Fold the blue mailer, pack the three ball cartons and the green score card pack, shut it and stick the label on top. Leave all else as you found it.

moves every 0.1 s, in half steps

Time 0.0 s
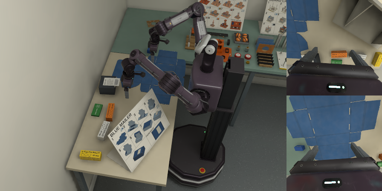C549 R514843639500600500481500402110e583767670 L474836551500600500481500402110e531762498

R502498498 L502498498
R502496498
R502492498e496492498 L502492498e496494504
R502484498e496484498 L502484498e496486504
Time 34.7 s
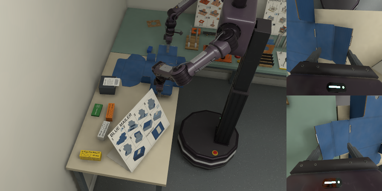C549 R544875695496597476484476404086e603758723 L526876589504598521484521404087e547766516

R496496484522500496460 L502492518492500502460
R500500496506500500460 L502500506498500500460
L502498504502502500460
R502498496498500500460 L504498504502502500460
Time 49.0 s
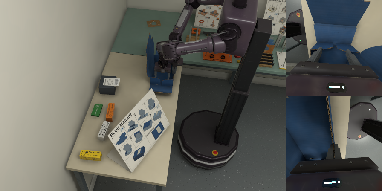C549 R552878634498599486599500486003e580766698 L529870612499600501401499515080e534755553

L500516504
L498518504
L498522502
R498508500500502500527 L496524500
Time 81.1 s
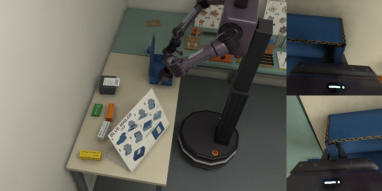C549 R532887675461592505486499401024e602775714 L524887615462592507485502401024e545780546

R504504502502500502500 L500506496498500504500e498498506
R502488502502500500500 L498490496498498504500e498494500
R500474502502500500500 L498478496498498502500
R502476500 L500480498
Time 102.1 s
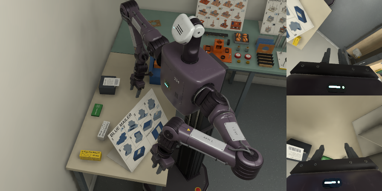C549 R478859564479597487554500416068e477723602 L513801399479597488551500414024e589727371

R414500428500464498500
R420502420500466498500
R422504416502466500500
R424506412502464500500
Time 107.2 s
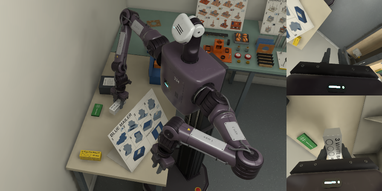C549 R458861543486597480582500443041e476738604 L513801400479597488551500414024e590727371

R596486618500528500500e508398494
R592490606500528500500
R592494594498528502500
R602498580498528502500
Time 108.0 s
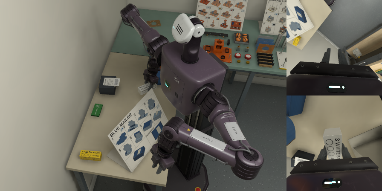C549 R506859578479597488550500413041e477731604 L513801400479597488551501414024e590727371

R626500549500528502500
R608500556500528502500
R588500564500528500500
R560500578500528500500
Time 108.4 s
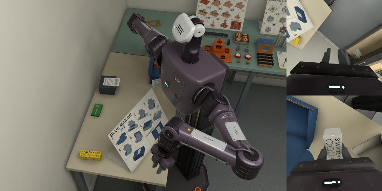C549 R529859591477597492530499405041e485748608 L513801400479597488551501414024e589727371

R538502590500528500500
R526504602500528500500
R520506610502528500500
R516508618502528500500
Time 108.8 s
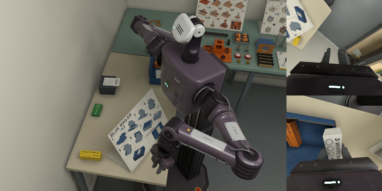C549 R534861615476597497509500400041e490753609 L513801400479597488551501414024e589727371

R515510624500528500500
R508510620500526500500
R502508610502524500500
R498506582502516500500
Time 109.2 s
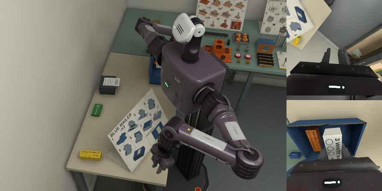C549 R535863640476597502491499400041e496756610 L513801400479597488551501414024e589727371

R498502550502510500500
R498500522
R500500506
hold
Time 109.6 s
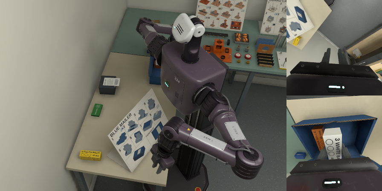C549 R534863645476597503488500401041e498757611 L513801400479597488551501414024e589727371

hold
hold
hold
R502500498
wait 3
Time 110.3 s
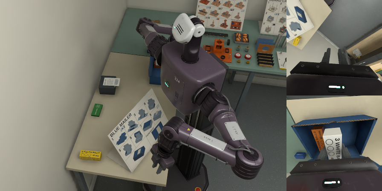C549 R534863645476597503488500401041e498757611 L513801400479597488551500414024e589727371

R490516498
R478538500
R480560500
R488574500
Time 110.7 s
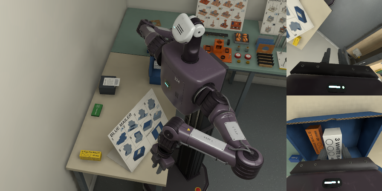C549 R531871645476597503488500401041e499760610 L513801400479597488551501414024e589727371

R494572500e524544490
R498558500e522540490
R500538500
R502522500500502500513
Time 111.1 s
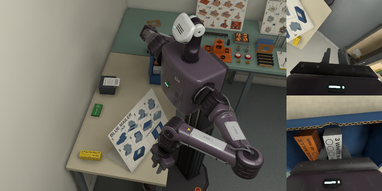C549 R529885645476597503488500401041e504768608 L513801400479597488551501414024e589727371

R502510500
hold
hold
hold
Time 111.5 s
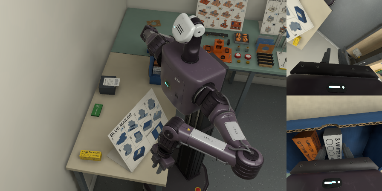C549 R529886645476597503487499401051e505769608 L513801400479597488551501414024e589727371

hold
hold
hold
R502468500
R502432500
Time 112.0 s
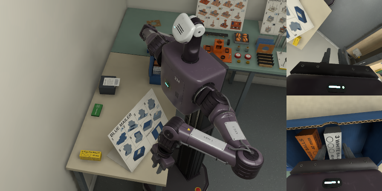C549 R529881645476597503487500401054e503767608 L513801400479597488551500414024e589727371

R502404500
R502396494500500500514
R502424480
R504460458
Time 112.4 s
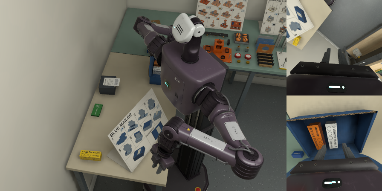C549 R530863642477597503487500401061e494755610 L513801400479597488551500414024e589727371

R508478418
R510484380
R507490354
R503492344500498502500
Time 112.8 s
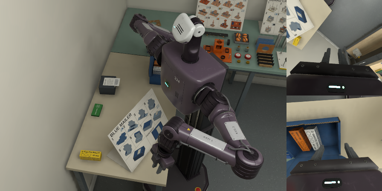C549 R531860614476597503487500401068e489750609 L513801400479597488551500414024e589727371

R497494354
R489496372498492500500
R468498396498474498500
R442500418498458498500
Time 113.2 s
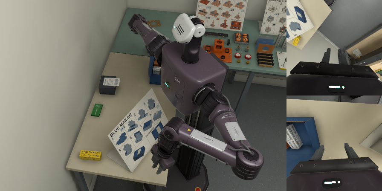C549 R526859588477597500501501400068e487750608 L513801399479597488551501414024e589727371

R412500436500452498500
R390500444500450498500
R374500451500450498500
R368500453500450498500e474402476
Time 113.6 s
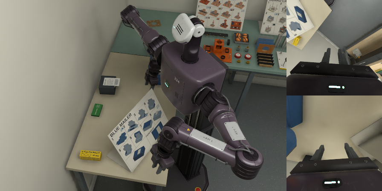C549 R500860575479598492538501408068e477733604 L512801399479597488551500414024e589727371

R372498451500450498500e492418482
R384498446500450498500
R402498440502446498500
R418498430502442498500
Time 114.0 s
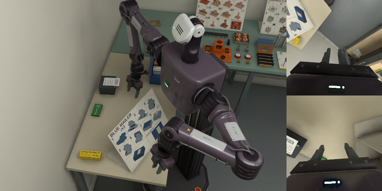C549 R475859562485598485572501431068e476721601 L513801400479597488551501414024e590727371

R426498422504438498500
R428500418504434500500
R430502414504432502500
R432502412504432502500
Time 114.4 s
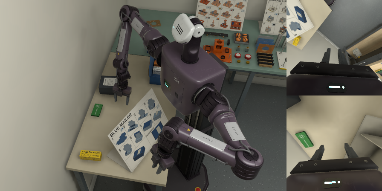C549 R460860545492598482595502469068e476731603 L513801399479597488551501414024e590727371

R434502410504432500500
R436504408506432500500
R438506404506432502500
R438506400504432502500
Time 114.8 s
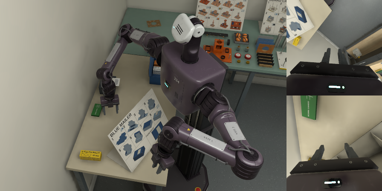C549 R443861521501599483596504528068e473760597 L513801400479597488551500414024e590727371

R442504396504432502500e448600396
R446504392506430502500
R448506390504430502500e433542366
R452506386504432502500e427502360
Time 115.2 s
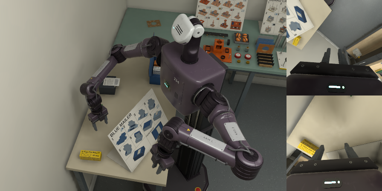C549 R432862500508599488573503568068e461777572 L512801399479597488551500414024e590727371

R452506384504432504500e429478350
R454504382504432504500e449476338
R460502388504438504500
R470504398502444502500
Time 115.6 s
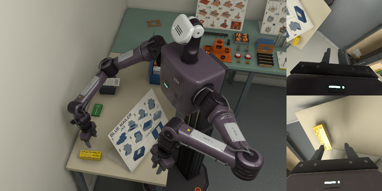C549 R421864471511599497525500597068e450772538 L513801399479597488551501414024e590727371

R482502426500460502500e505474376
R488500456500476502500e512476414
R494500484500490502500
hold
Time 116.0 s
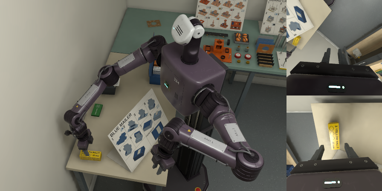C549 R419864462510599499508500600068e451768519 L513801399479597488551501414024e590727371

hold
hold
hold
hold
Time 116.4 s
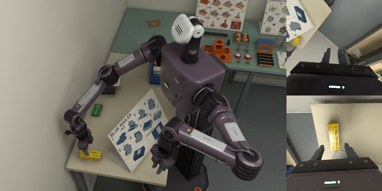C549 R418865462510599499509500600068e451768519 L513801399479597488551501414024e590727371

R504498504
R504496506
hold
hold
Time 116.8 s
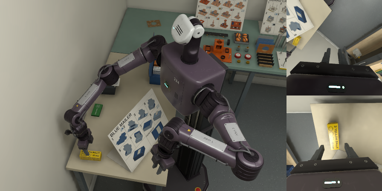C549 R419864463510599499509500600068e451768519 L513801399479597488551501414024e590727371

hold
hold
R500516502
R498534502
R500540504
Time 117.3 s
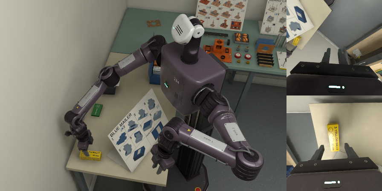C549 R418868462510599499509500600068e453769516 L513801399479597488551501414024e590727371

R500538502
R504542504500502500500
R504538504
R498524500498500504500
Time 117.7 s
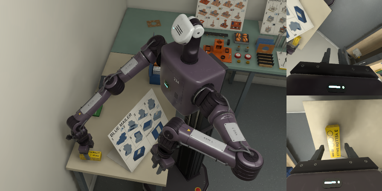C549 R418878462511599499510500600068e461772503 L513801399479597488551501414024e590727371

R498518502500500502500e516504482
R502522510e514508492
R512532518
R514536520
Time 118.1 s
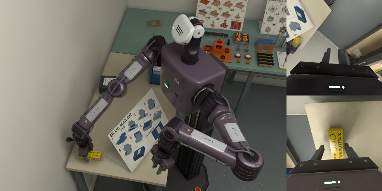C549 R416881461508600497510502599068e464774500 L513801399479597488551501414024e590727371

R510524514
R508514508500500500472
R504506506
Re496498504
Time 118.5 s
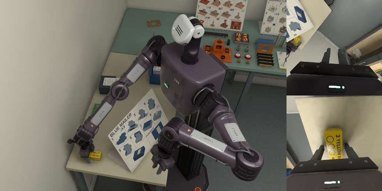C549 R418887462510599499510500600068e466777500 L513801399479597488551501414024e590727371

R502498506
hold
hold
hold
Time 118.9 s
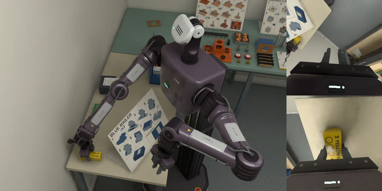C549 R417887462510599499510500600042e466776500 L513801399479597488551501414024e590727371

hold
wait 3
R506494508
hold
R504494506
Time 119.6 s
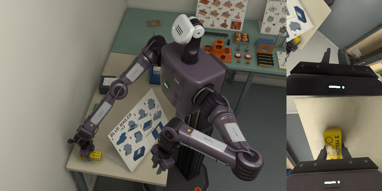C549 R417887462510599499510500600042e465776501 L513801399479597488551501414024e590727371

R504494506
hold
R504494506500500500497
R504476508e468468518
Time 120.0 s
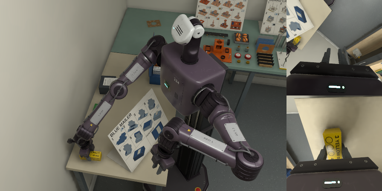C549 R417887462510599499510500600042e465776501 L513801399479597488551501414024e590727371

R504446508
R504426508500508500500
R508426510500518498500
R516444522500532498500
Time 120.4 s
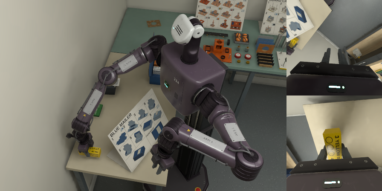C549 R418875463510600499514500599041e451761513 L513801399479597488551501414024e590727371

R524464538500544500500
R534474558500550500500
R544476574498552498500
R554478590498554498497
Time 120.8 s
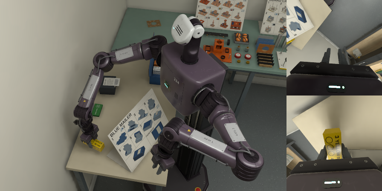C549 R425867475508600495551500586041e444757536 L513801399479597488551501414024e590727371

R562480604500552498500
R572484616500552498500e521486636
R580486622500552500500e535482634
R587486628500552500500e553480638
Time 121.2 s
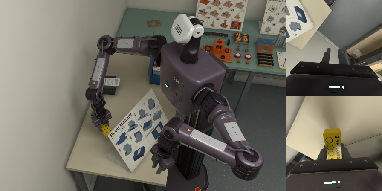C549 R439863500505600492581501558041e448754568 L513801399479597488551501414024e590727371

R591488634500552498500e567474630
R595490636500550498500
R599492636498550498500
R601492634500552498500
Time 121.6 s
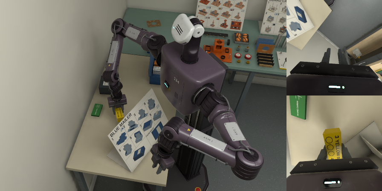C549 R460861530502599489598500522041e467746597 L513801400479597488551501414024e590727371

R603492630500552500500
R602494620500552500500
R602496610500552500500e606430542
R600498596500552500500e580436522
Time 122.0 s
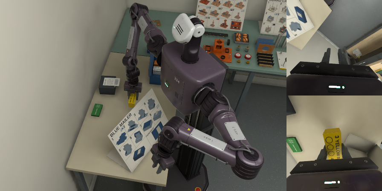C549 R482860557498599490598500481041e492731611 L513801400479597488551501414024e590727371

R598498582500552500500e534440502
R602498568500552500500e482458486
R608500548498552500500e450494482
R614500530498548500500e442538486
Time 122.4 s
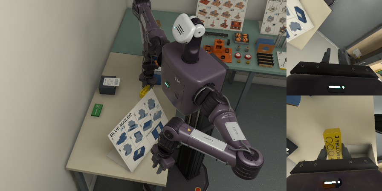C549 R505859572495599491583499444041e492723610 L513801399479597488551501414024e589727371

R616500520500544502500
R604500524502544502500
R574498542500548502500
R544500564500552502500
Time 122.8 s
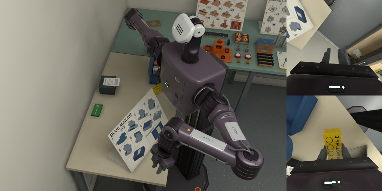C549 R526859577492599493562500422041e481741607 L513801400479597488551501414024e589727371

R526504584500554500500
R516508602500552500500
R514510620500552500500e508506504 Le498500500
R515510628500552500500e512508506
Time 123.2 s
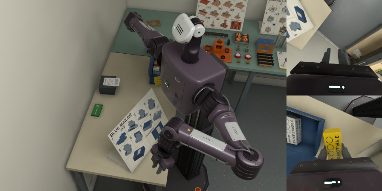C549 R531860597490599497527500404041e481745606 L513801399479597488551501414024e589727371

R511508644500554500500e516514506
R507508636500548500500e516516506
R502506590500530500500
R502502550502516500500
